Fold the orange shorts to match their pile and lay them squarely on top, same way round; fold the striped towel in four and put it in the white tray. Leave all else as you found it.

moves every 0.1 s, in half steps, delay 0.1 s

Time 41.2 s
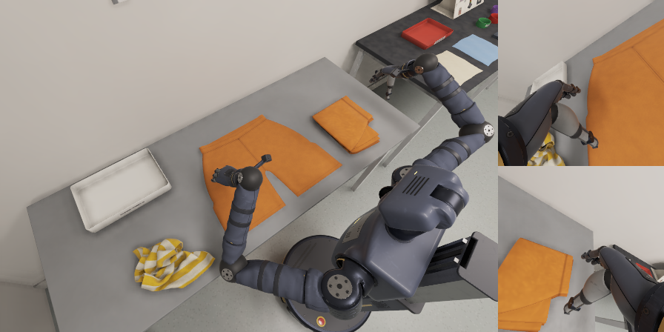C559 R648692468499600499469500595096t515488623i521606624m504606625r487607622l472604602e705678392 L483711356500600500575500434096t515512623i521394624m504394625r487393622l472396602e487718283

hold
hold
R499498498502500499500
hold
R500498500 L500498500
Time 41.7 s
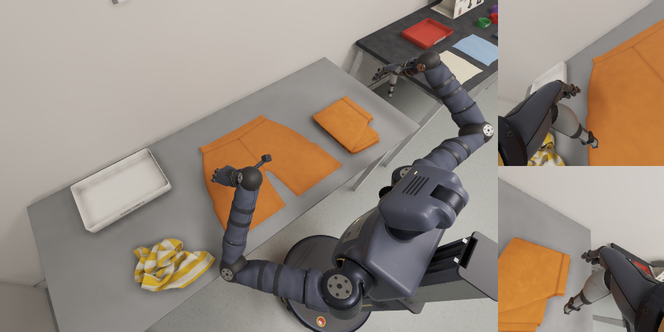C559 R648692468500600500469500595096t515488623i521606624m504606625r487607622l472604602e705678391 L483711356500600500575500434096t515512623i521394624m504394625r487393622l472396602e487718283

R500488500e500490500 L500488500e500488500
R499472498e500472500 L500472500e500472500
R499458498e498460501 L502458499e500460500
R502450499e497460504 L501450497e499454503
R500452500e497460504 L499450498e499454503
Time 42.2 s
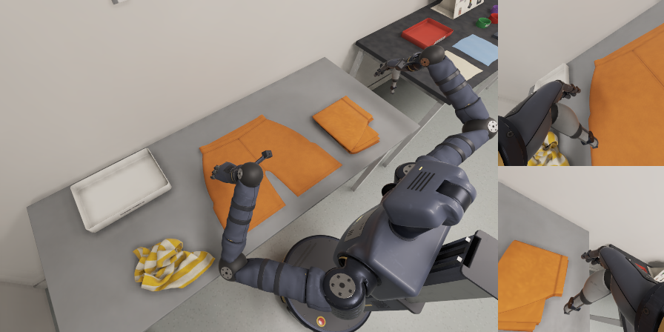C559 R648683468500600500469500595096t515488623i521606624m504606625r487607622l472604602e705671392 L483702356500600500575500434096t515512623i521394624m504394625r487393622l472396602e487710284

R500458500e499460503 L498458501e501458502
R500460500e502458499 L500462500e502460499
R500468500e504454494 L500470500e502466495
Le501480497
L500498500
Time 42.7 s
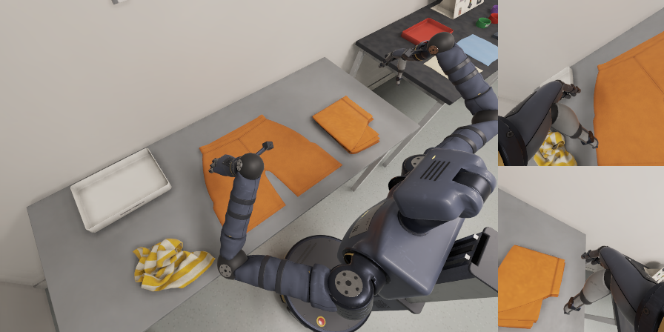C559 R648675468500600500469500595096t515488623i521606624m504606625r487607622l472604602e705660391 L483693356500600500575500434096t515512623i521394624m504394625r487393622l472396602e487700283

L500500500
hold
hold
hold
R499498498 B501500506
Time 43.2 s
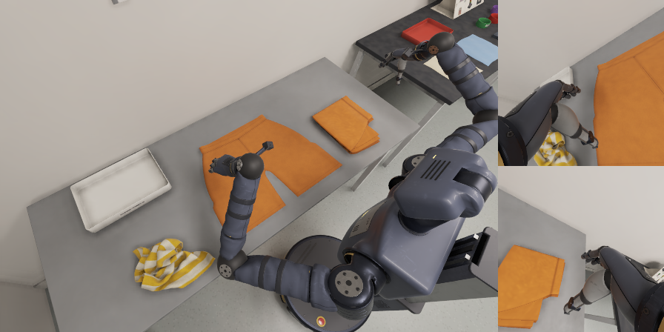C559 R648675468500600500469500595096t515488623i521606624m504606625r487607622l472604602e705661391 L483694356500600500575500434096t515512623i521394624m504394625r487393622l472396602e487701283

B502500516
B504500530
R496498500 L496500497 B505500542
B506500552
R495500498 B508500560
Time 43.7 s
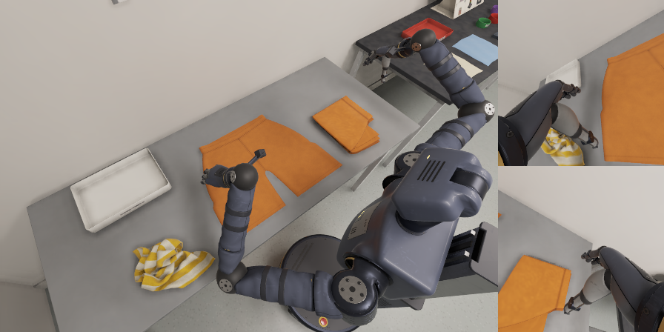C559 R624675473500600500457500590096t515488623i521606624m504606625r487607622l472604602e690661404 L475693341500600500582500443096t515512623i521394624m504394625r487393622l472396602e487700269

L499500498 B509501567
B509501573
R497498499 B509501576
L500500496 B510501576
B510501574
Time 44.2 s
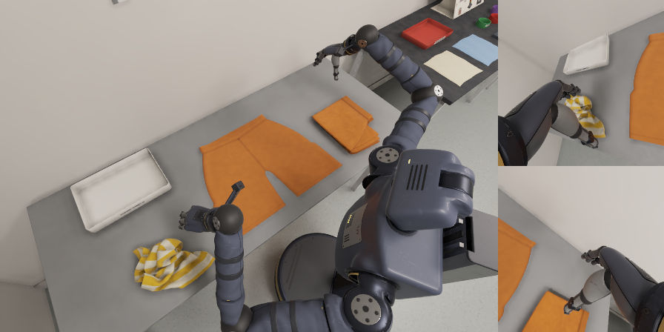C559 R570675472500600500434500575096t515488623i521606624m504606625r487607622l472604602e652661424 L463693303500600500595500468096t515512623i521394624m504394625r487393622l472396602e494701238

B509501570
B508501564
L503498501 B507500556
R504500500 B506500547
L502498504 B505500536
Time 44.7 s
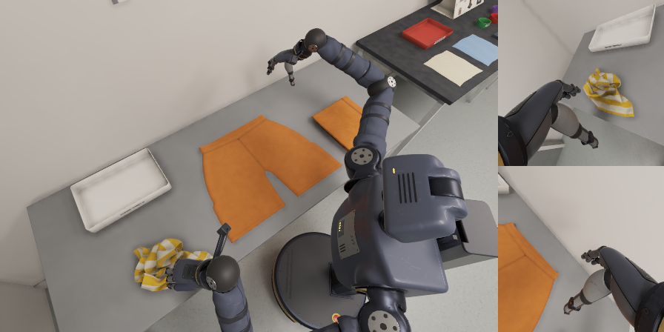C559 R526675459500600500419500558096t515488623i521606624m504606625r487607622l472604602e618661432 L460694271500600500600500491096t515512623i521394624m504394625r487393622l472396602e506701215

B503500524
R504498503 B502500512
R506498504 L502498504
hold
L500500500
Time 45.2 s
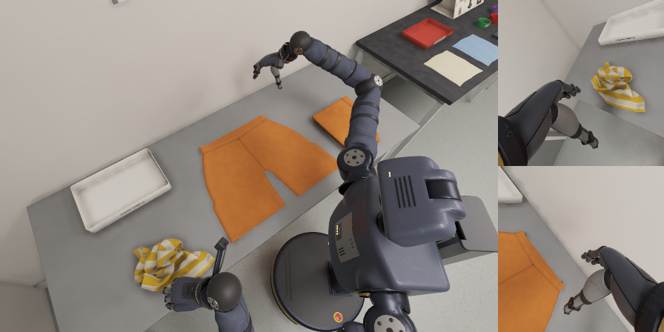C559 R518675456500600500416500554096t515488623i521606624m504606625r487607622l472604602e611661432 L461693265500600500600500495096t515512623i521394624m504394625r487393622l472396602e509700211

hold
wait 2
R500500500
hold
hold
R486502494500496500500t500505501i500495501m500494500r500494500l500496502 L504500507500508500500t500495501i500505501m500506500r500506500l500504502
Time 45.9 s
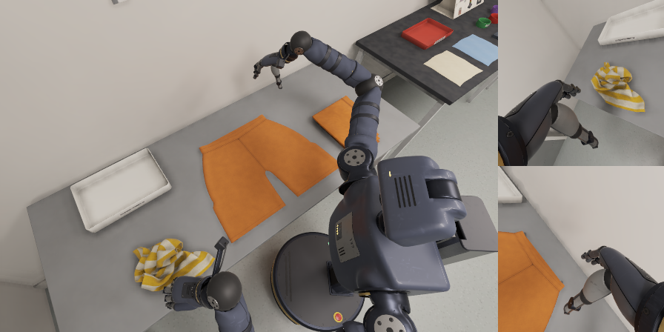C559 R518675456500600500416500554096t515488623i521605624m504606625r487606622l472604602e611661432 L461693265500600500600500494096t515512623i521395624m504394625r487393622l472396602e509701211

R472506489500494500500t500511501i500488501m500488500r500488500l500491505 L508500516500514500500t500489501i500512501m500512500r500512500l500509505e501494493
R466508486500492500500t500512501i500487501m500488500r500488500 L508502521500518500500t500488501i500513501m500512500r500512500e501482484
R462510483500490500500t500513500i500489500m500488500r500488500l501494503 L509502522500522500500t500487500i500511500m500512500r500512500l500506503e503480479
R460510482500488500500t500512500i500489500m500488500r500488500l501491503 L512502523500524500500t500488500i500511500m500512500r500512500l501509503e504482480
R457512481500488500500t500512500i500489500m500488500r500488500l501490502 L512502523500524500500t500488500i500511500m500512500r500512500l501510502e504480480
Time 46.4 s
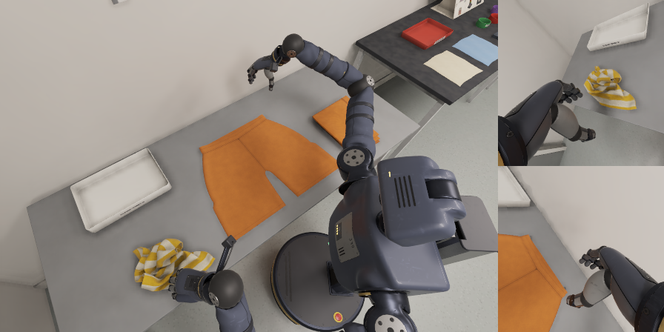C559 R509677453500600500412500547067t515506624i521588626m504588625r488588622l473593608e603664435 L463694271500600500597500477067t515494624i521412626m504412625r488412622l472407608e509697207

R455516482500488500500t500512500i500489500m500488500r500488500l500489501 L513506525500526500500t500488500i500511500m500512500r500512500l500511501e504486482
R453516481500488500500t500501500i500500499m500499500r500495500l500493500 L512506528502528499500t500499500i500500499m500501500r500506500l500507500e503496492
R452516480500488500500t500510499i500495499m500498499r500495500l500493500 L513508529502528499500t500490499i500505499m500502499r500505500l500507500e500502500
R452520480500486500500t500501500i500496500m500496500r500497500l500497500 L514512529500530500500t500499500i500504500m500504500r500503500l500503500e500510504
R450522480501484502500t500503500m500495500r500497500l500496500 L514512529500532500500t500497500m500505500r500503500l500504500
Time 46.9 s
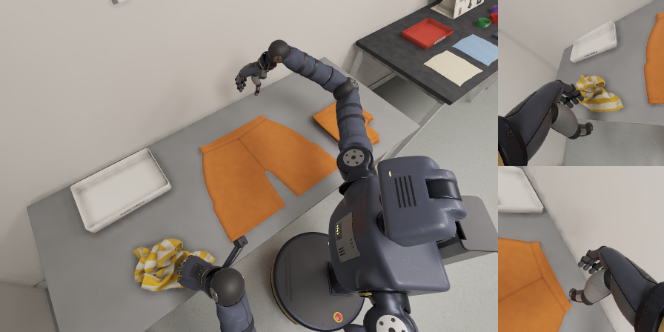C559 R496682447500600500407500536044t515518624i521577625m504578625r488576622l473579609e590670437 L467696278500600499588500452045t515482624i521423625m504421625r488424622l473421609e510695206

R452524480501484502500t500501500i500497500m500496500r500498500 L514512531502532499500t500499500i500503500m500504500
R451526478500486500500t501513498i500494499 L514514531502532499500t501487498i500506499
R449528479500484500500t500502500i500499500 L515518530500534500500t500498500i500501500
R449530479500484500500t500507499i500496500m500497500 L514520531500536500500t500492499i500504500m500503500
R452532480500484500500t499495501i500502501m500499501 L514520531500536500500t499505501i500498501m500501501
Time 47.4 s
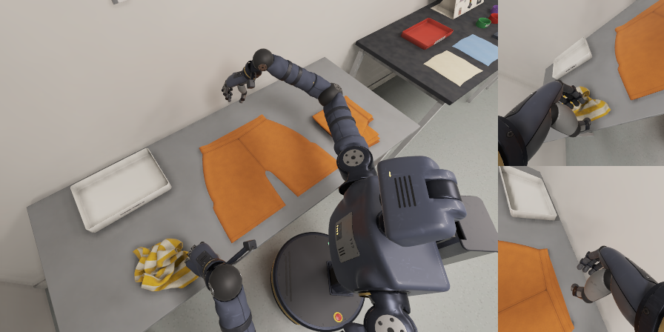C559 R482689442500600500402500521034t515524624i521572625m504574625r488575622l473577609e577677436 L471700287500600500568500427034t516476624i521428625m504426625r488425622l473423609e509699209

R454532480500484500500 L515522530500536500500
R454534480501482502500m500501500 L515524530502536499500m500499500
R456536480501482502500t500498500 L515524530502536499500
R457538481500484500500 L514526531500536500500
R460538482500484500500 L513528529500536500500
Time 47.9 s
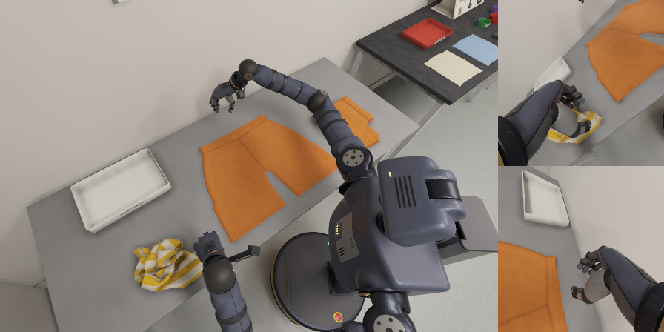C559 R470699436500600500400500505039t515520624i521574626m504574625r488575622l473577609e566683434 L475707295500600500539500408039t515480624i521426626m504426625r488425622l473423609e509703213

R460538482500482500500 L514528529500538500500
R462540483500482500500 L514528527500538500500
R465540484501484502500 L512530528502536499500
R468540485501484502500 L514530527502536499500
R470540484500484500500 L514530527500536500500
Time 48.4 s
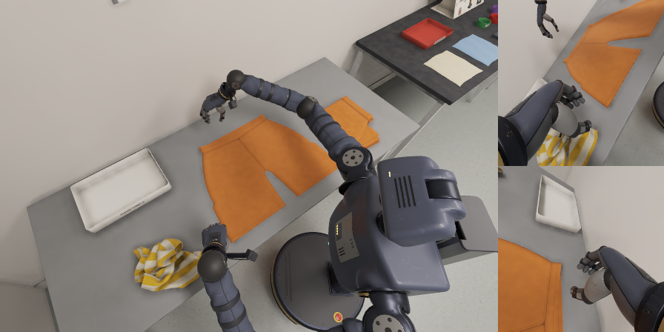C559 R460710432500600500401500489039t515520624i521574626m504574625r488575622l473577609e557688430 L478715303500600500505500400039t515480624i521426626m504426625r488425622l473423609e508707219

R470540486500484500500 L513530525500534500500
R473540487500484500500 L512530523500534500500
R476540488500484500500 L511530521500534500500
R478538487500484500500 L511528521500532500500
R479538490500486500500 L510530520500530500500
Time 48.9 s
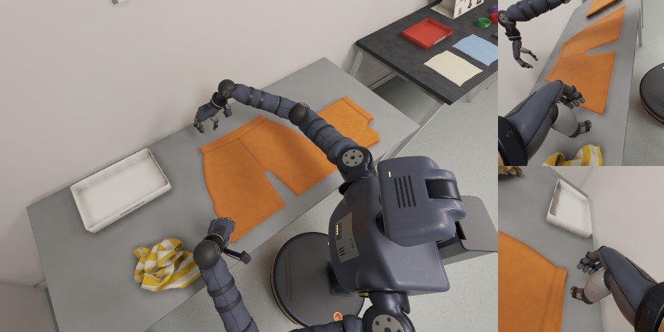C559 R452721428500600500404500474039t515520624i521574626m504574625r488575622l473577609e550693426 L481723310500600500473500404039t515480624i521426626m504426625r488425622l473423609e508709227

R482538491501488502500 L510530520500530500500
R484540490501488502500 L507532519500530500500
R485540492500490500500 L508536516500528500500
R487540493500490500500 L508538516500526500500
R487540493500490500500 L507536514500526500500
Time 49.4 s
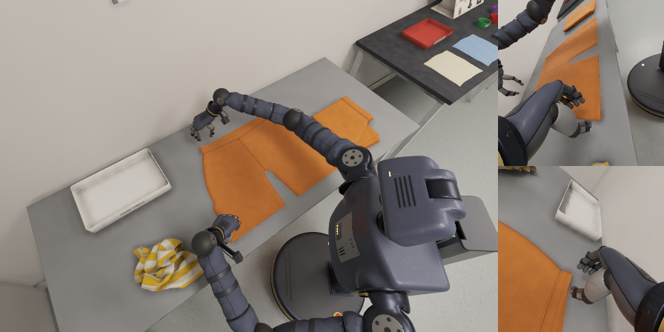C559 R448732426500600500407500463039t515520624i521574626m504574625r488575622l473577609e545697422 L484733315500600500447500415039t515480624i521426626m504426625r488425622l473423609e507711234

R490538494500492500500 L506534513500524500500
R493534495500492500500e489504492 L505532511501520502500
R494530496500492500500 L505530511501518502500
R494526496501494502500 L505526506500516500500
R496516496 L504514503500510500500
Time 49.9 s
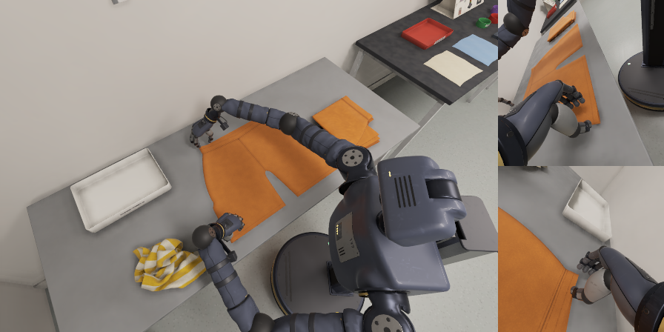C559 R445741425500600500410500456039t515520624i521574626m504574625r488575622l473577609e542699419 L485742318500600500432500427039t515480624i521426626m504426625r488425622l473423609e508713240

L501504502
L500500500500500500500
hold
R501502502 L500500500
R503510501 L499508503
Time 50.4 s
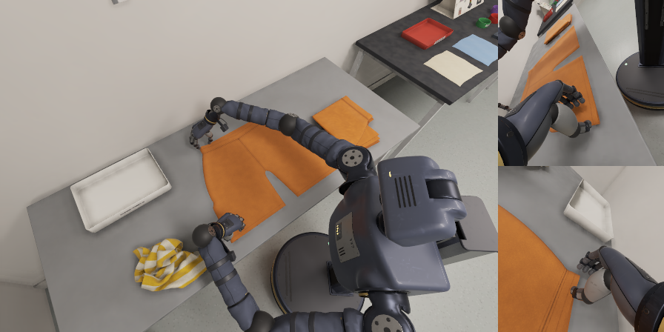C559 R445742425500600500410500456039t515520624i521574626m504574625r488575622l473577609e542700419 L485742318500600500431500428039t515480624i521426626m504426625r488425622l473423609e508713240

R503518501 L500518504
R504524504499498498500 L501526506
R504526504 L502528508
R504526503 L502526508
R504522500 L501520506
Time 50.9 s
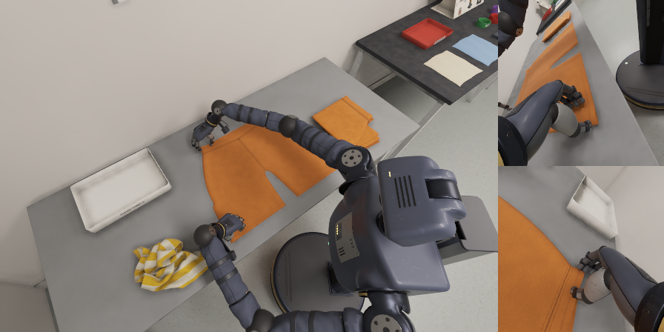C559 R446748426500600500411500455039t515520624i521574626m504574625r488575622l473577609e542702418 L485749320500600500431500428039t515480624i521426626m504426625r488425622l473423609e509715242

R504512500 L501512502
L500504500502500499500
R500500500
hold
hold
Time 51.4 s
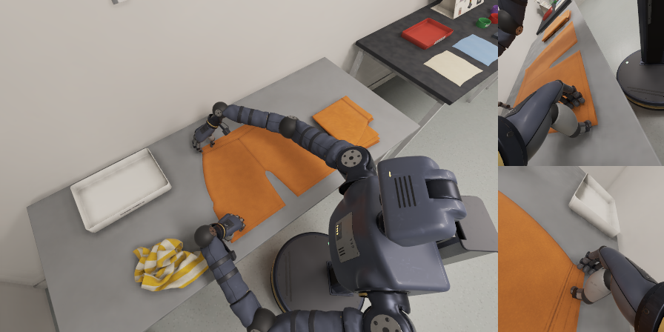C559 R447750426500600500411500455039t515520624i521574626m504574625r488575622l473577609e542702418 L485750320500600501431501428039t515480624i521426626m504426625r488425622l473423609e510716242

R500502500 L500504500
L502508499
R500502500 L502510499
R500502500 L500510500
R500504500 L500512500
L500516500i500499500
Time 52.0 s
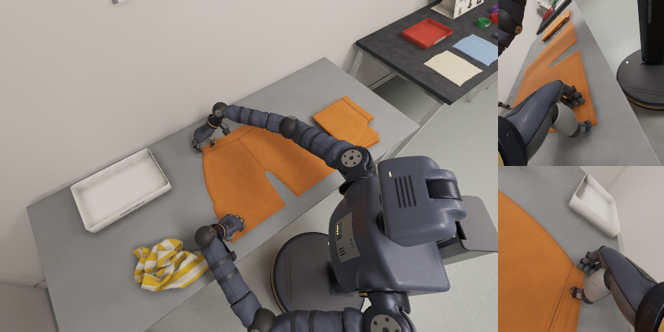C559 R447751426500600500411500455039t515520624i521574626m504574625r488575622l473577609e542703418 L486751320501600501431501428039t515480624i521427625m504426625r488425622l473423609e510716242

R499504498
L499512498i500498500
R498504501
R498506501 Lt501500500m500498501
L499510498i500497501
hold
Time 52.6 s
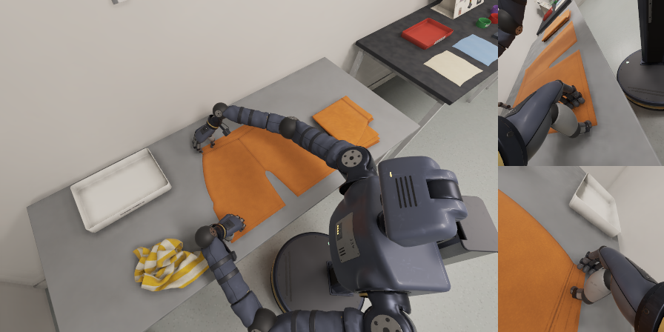C559 R447751426500600500411500455039t515519624i521574626m504574625r488575622l473577609e542703418 L486751320500600501431501428039t515480624i521427625m504426625r488425622l473423609e510716242

hold
Ri500501499
R498506501 Lm500498501
R498508501t501500500
Li501497501
Ri500500501 L500512500
Li501496500m500498501
R500508500t500500501
hold
Rm499501501 Lm499497501
Li500497501
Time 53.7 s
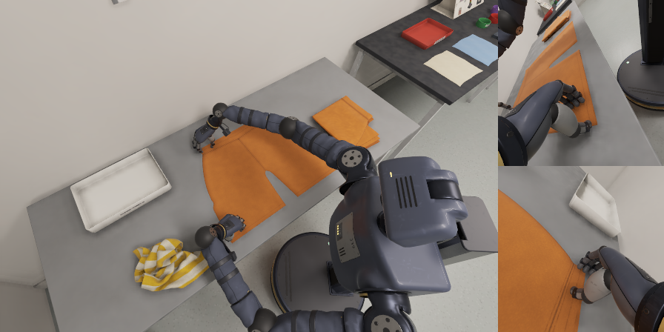C559 R447751426500600500411500455039t515519625i521574626m503574626r488575622l473577609e542703418 L486751320500600501431501428039t515480624i521426625m504426625r488425622l473423609e510716242

Rt501500500
Lm500497501
Rt500507500i500494500m501495500r500495500l500495500 Lt500495500i500504500m500504500r500505500l500505500
Rt500506500 Li500505500m500505500
Rt500507500i500494500m500494500r500495500l500495500 Lr500505500l500505500
Rt500507500i500494500m500494500r500495500l500495500 Lt500496500i500505500m500505500r500505500l500505500
Rt500507499i500494500m500495500r500495500l500495500 Lt500496500i500505500m500505500r500505500l500505500
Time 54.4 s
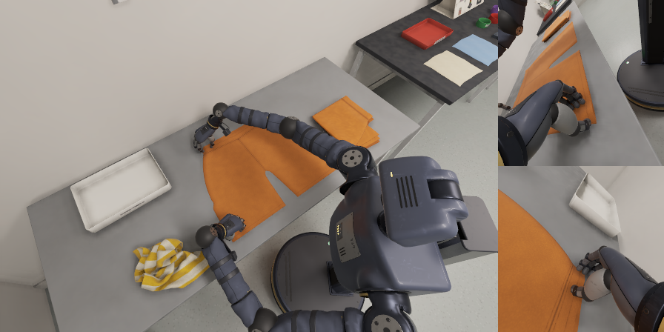C559 R447751426500600500410500455029t515523625i521567626m504567626r488568622l473570609e542703418 L486751321501600501431501428031t515476624i521430625m504431625r488431622l472430609e510717242

Rt500508499i500493500m500494500r500495500l500495500 Lt500496500m500505500r500505500l500505500
Rt500508499i500493500m500494500r500495500l500495500 Lt500495500i500505500m500505500r500505500l500505500
R498508501i500493500m500495500r500495500l500495500 Lt500495500i500505500m500505500r500505500l500505500
Rt500506499i500492499m500494499r500494500l500495500 Lt500495500i500505500m500505500r500505500l500505500
Rt500506500i500492499m500495500r500494500l500495500 L496514496t500495500i500505500m500505500r500505500l500505500
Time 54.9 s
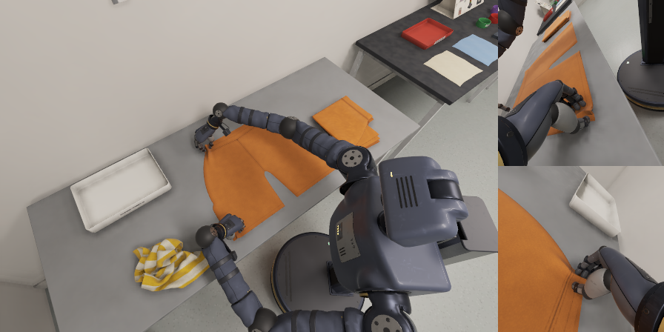C559 R447751426500600500411500455013t515530625i521558626m504558625r488560622l472562609e542703418 L486751321501600502431502428018t515470625i521437625m504437625r488440622l472438609e510717242

Rt500506499i500492499m500495500r500494500l500495500 Lt500495500i500505500m500505500r500505500l500505500
Rt500507499i500493499m500495500r500494500l500495500 L496512496t500495500i501505500m501505500r500505500l500505500
Rt500502499i500493498m500495500r500494500l500495500 Lt500494500i501505500m501505500r500506500l500505500
R498510501i500496499m500494500r500494500l500495500 L496514496t500494500i500505500m500505500r500506500l500505500
R498510501i499498499m500494499r500495499l500495500 Lt500494500i500505500m500505500r500506499l500505500
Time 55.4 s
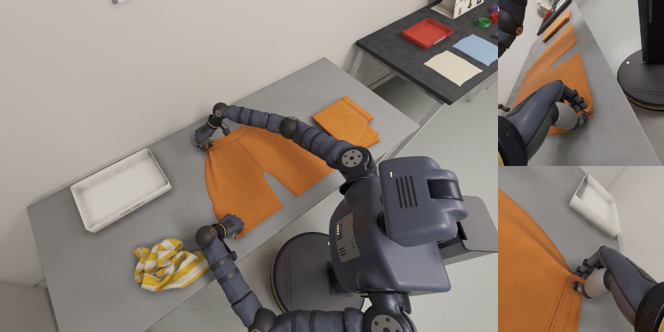C559 R447751425500600500411500455007t515530625i522552626m504552626r488550622l472554609e542703418 L486751321501600502431502428005t515463625i521443626m504443626r487447622l472446609e510716242

Rt500511497i499495498m500498498l500495500 L496514496t500493500i500501500m500506500r500506499l501505500
Rt502527491i498487495m501495496r500498500 Lt501491499i500500499m500506499
Rt504539483i498480491m501491495 L496514496t501495498i500503499m500502499r500502499l500501500
Rt505540480i498478489m501490494 Lt502481492i499511496m500505497r501502499
Rt505539480m501489494 Lt504467484i499519493m501509495
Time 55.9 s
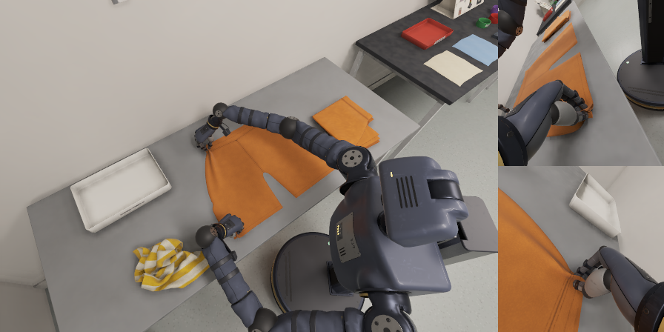C559 R447751425500600500411500455002t515534624i521551626m504551625r487547622l472549609e542703418 L486751321500600501431501428001t514461625i521444626m504446625r487451622l472450609e510716242

Rt505539480i498477489m501488494 Lt506458476i498523489m501512494
Lt506459477i498522490
hold
Rt505540480
hold
R502506504500502500500 L497506499
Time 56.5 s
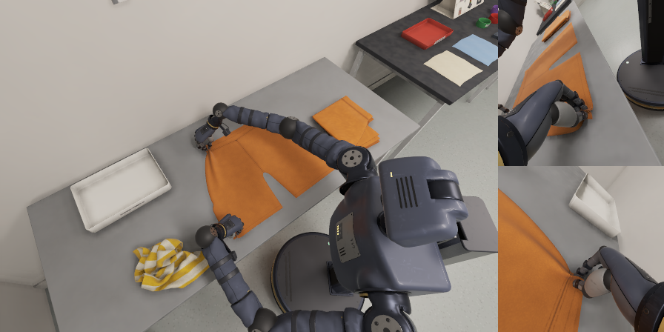C559 R447751425500600500410500455001t516534624i521550626m509551626r488547622l472549609e542703418 L486751320500600501431501428000t513460625i520446625m503446625r488451622l472450609e510716242

R504498504499504503500 L502494504496500500500
R508490507498504505500 L508478507
R511482508497506508500 L514466511
R515474508496508511500 L518460513499498503500
R518474509497508513500i498477488m496487493 L521458514497498504500
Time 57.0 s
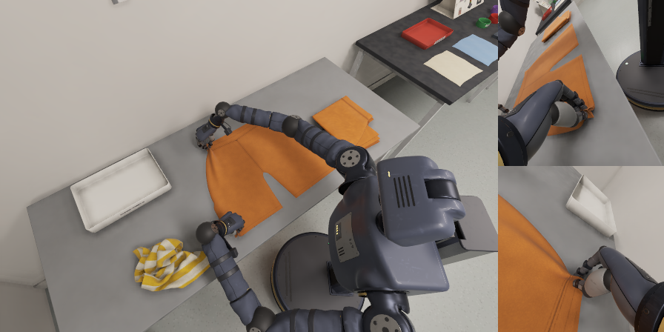C559 R448748427495600498409495460001t516534624i521550626m509552626r488547622l472549609e549703422 L488746322500600499431499428000t513460625i520446625m503446625r488451622l472450609e509714243

R517474512496508513500 L524458517496500502500
R518476513496508513500 L526456520
R521476514495510516500 L530454523498500501500r500501500e483466506
R524474512495510516500 L532454524497500504500e482462505
R525472514495510516500 L534456523e489474514
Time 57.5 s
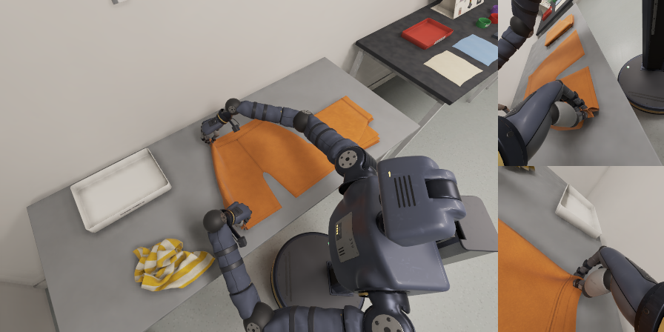C559 R453741430481598495407481468001t515535624i521551626m509552626r488547622l472549609e563702428 L495734328498600497431496428000t514460625i520446625m503446625r488451622l472450609e506708246

R526474516495510516500 L538458526498500501500e494482523
R527478518496510515500 L539460529498500501500e495482525
R528480520496508513500 L539462529498500501500e493476526
R528480520496508513500 L539464529498500501500e489462519
R527482518496510513500 L541468528499500503500e484446513
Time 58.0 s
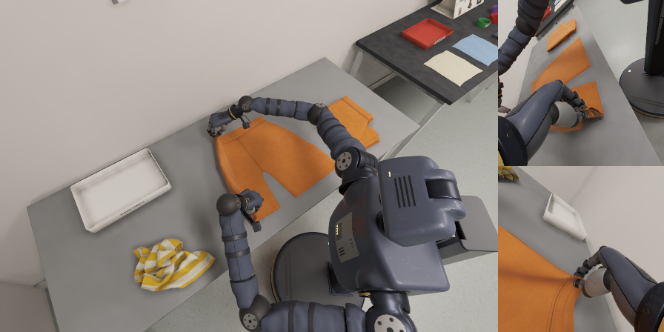C559 R460734435467594494408466478001t515535624i521551626m509553627r487547622l472549609e577696433 L505723335496600495431493428000t514460625i520446625m503446625r488452622l472450609e503700252

R527486518496508513500 L540472527499500503500e486446512
R526488516496506513500 L538476526498500501500e489450514
R524490517496506511500 L535480525e492454515
R521492514497506508500 L531484522e494458510
R512494510498504505500e515474504 L522488516500500500500e496468511
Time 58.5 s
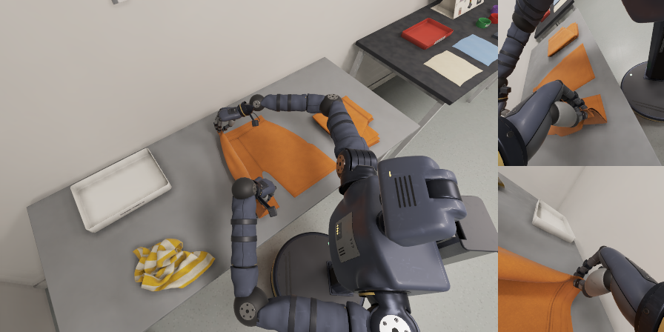C559 R466731439456589493412455486001t515536624i521551626m509553627r487547622l472549609e586686436 L515716342495600493431491428000t514460625i520446625m503446625r488452622l472450609e501687256

R506498504499502503500 L510494506
hold
R500500500
hold
hold
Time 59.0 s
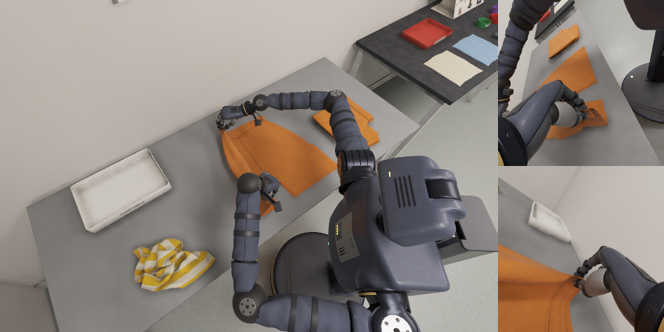C559 R467730440454589493412453487001t515536624i521551626m509553627r487547622l472549609e587684436 L517715344495600493431491428000t514460625i520446625m503446625r488452622l472450609e500685256

hold
hold
R499500498 L499500498
R498500496 L499500498501498502500 B500500499
R496498496 L499500498 B500500497
R496498496 L500500496 B500500495
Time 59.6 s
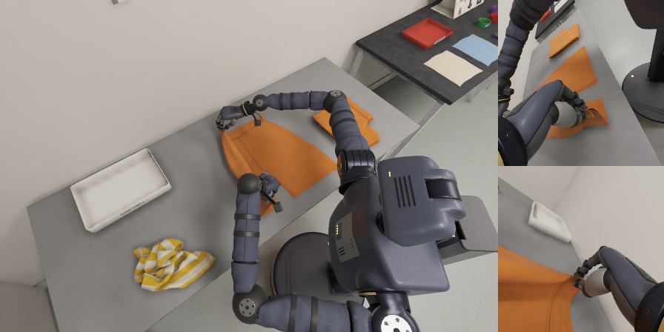C559 R467730440454589494412454488001t515536624i521551626m509553627r487547622l472549609e587684436 L517715344494600493431491428000t514460625i520446625m503446625r488452622l472450609e500685256

R496500496500498500500 B500500493
R492500493 L498498496500498500500 B500500491
R488500490500498500500 L496498493 B500500490
R486500485500496500500 L495500489500496500500 B500500489
R482500482501496502500 L494500487 B500500488
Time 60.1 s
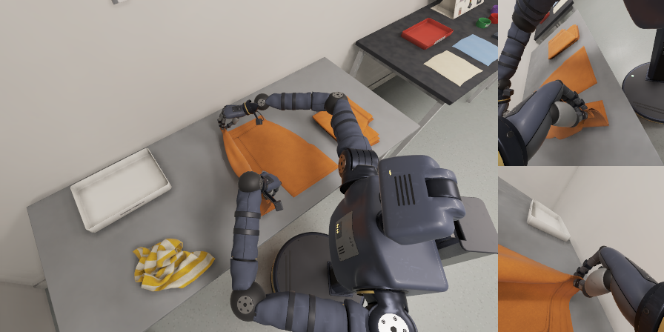C559 R470730442454589494412454489001t515536624i521551626m509553627r487547622l472549609e590688436 L518715345494600493430491429000t514460625i520446625m503446625r488452622l472450609e499685258

R478498479501496502500 L493500486500496500500 B500500486
R475498477500494500500 L493500486500494500500 B500500485
R474500475500494500500 L493500486500494500500 B500500484
R470500472500494500500 L489500483500494500500 B500500482
R468500471500494500500 L490498480500494500500 B500500481
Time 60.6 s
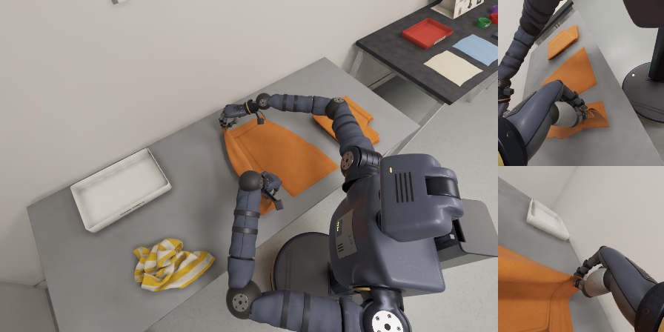C559 R471730443454589495412454489001t515536624i521551626m509553627r487547622l472549609e592695435 L519715346494600493430491430000t514460625i520446625m503446625r488452622l472450609e496686259

R467498470500494500500 L489498479500494500500 B500500480
R462498465500494500500 L487500479498492501500 B500500480
R461498463500492500500 L487500478498492501500 B500500479
R459500463501492502500 L486500476500492500500 B500500478
R459500463501492502500 L487500475500492500500 B500500477
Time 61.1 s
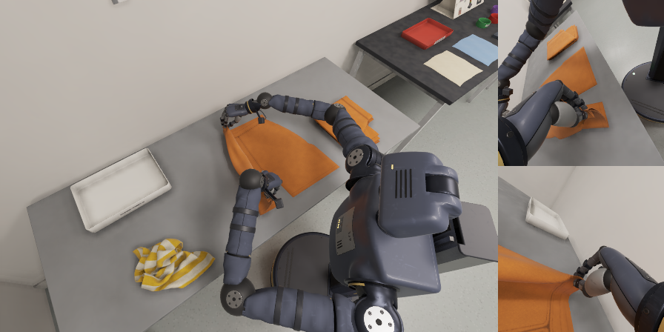C559 R472730445454589495412454490001t515536624i521551626m509553627r487547622l472549609e592702434 L519715347493600493429490430000t514460625i520446625m503446625r488452622l472450609e491686261

R458500461500492500500 L487498475500492500500 B500500477
R455498460500492500500 L485498474500490500500 B500500476
R454498458500490500500 L484500472499490498500 B500500476
R453498456501490502500e454510489 L486500471499492498500 B500500476
R452500457501490502500 L484500472500492500500 B500500476
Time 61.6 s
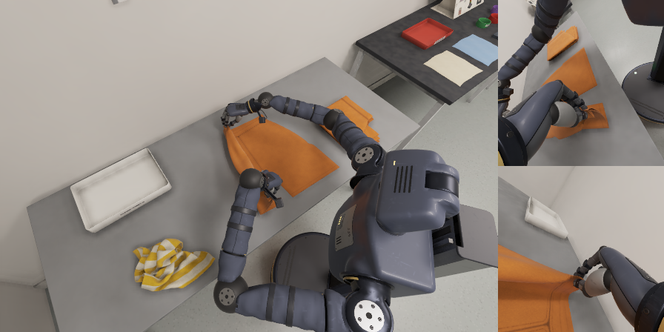C559 R473730445454589495412454490001t515536624i521551626m509553627r487547622l472549609e592707431 L519715347494600493429491431000t514460625i520446625m503446625r488452622l472450609e487687262

R452498457500490500500 L484500472500490500500 B500500475
R452500457500492500500 L486500471500490500500 B500500476
R452500457500492500500 L486500471500490500500 B500500476
R452498455500490500500 L483500471500490500500 B500500476
R452498455501490502500 L484500472500490500500e495494464 B500500477
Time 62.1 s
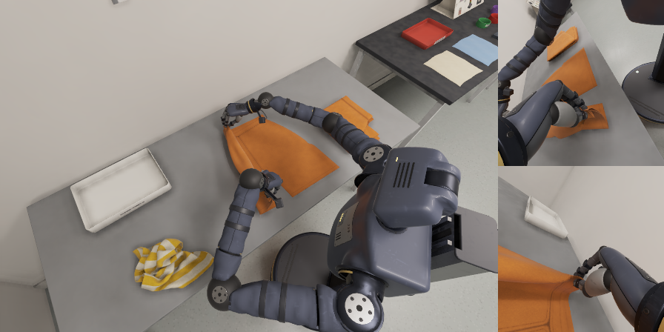C559 R473730445454589495412454491001t515536624i521551626m509553627r487547622l472549609e591709429 L519715347494600493429491431000t514460625i520446625m503446625r488452622l472450609e482688263

R453500456501490502500 L484498472498490501500 B500500478
R452498459500492500500 L484498472498490501500 B500500478
R455500460500492500500 L485500474500492500500 B500500478
R458500461500492500500 L486500476500492500500 B500500479
R458498461500492500500 L487500475500492500500 B500500481
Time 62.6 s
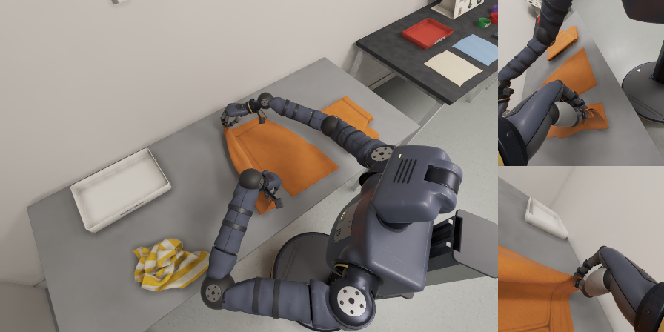C559 R472730445454589495412454491001t515536624i521551626m509553627r487547622l472549609e589710426 L519715347494600493429490430000t514460625i520446625m503446625r488452622l472450609e478687264

R459498463500492500500 L487500475500492500500 B500500482
R460500464500492500500 L487500475500492500500 B500500483
R463500467501492502500 L487498479500492500500 B500500483
R466498468501492502500 L488498481500494500500 B500500485
R469498471500494500500 L491500482500494500500 B500500486
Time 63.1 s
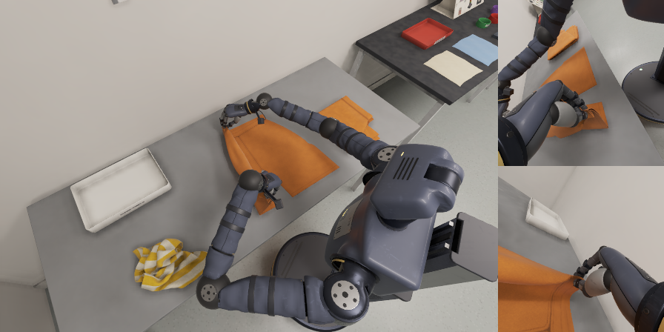C559 R471730444453588495412453489001t515536624i521551626m509553627r487547622l472549609e587710423 L519715346494600493429491430000t514460625i520446625m503446625r488452622l472450609e475688264

R469500471500494500500 L490500480500494500500 B500500488
R471498474500494500500e474492493 L491500482500494500500 B500500489
R475498477500496500500 L492500484500494500500 B500500491
R479500481500496500500 L494500487500496500500 B500500492
R482500482 L495498489500496500500 B500500494
